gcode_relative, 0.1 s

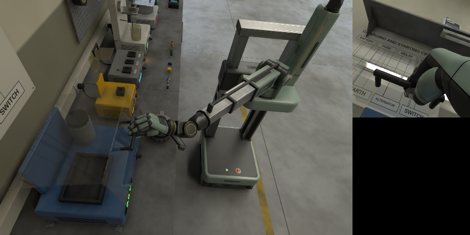R 603 -711 1267, 32 -92 -23, 0 -24 97, 0, tips 16 42 123, 22 51 126, 5 44 122, -12 47 121. Camera 1063 -580 1922, -64 4 -77, -4 100 8

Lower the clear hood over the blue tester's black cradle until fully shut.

G91 G1 X0.1 Y0.7 Z-17.0
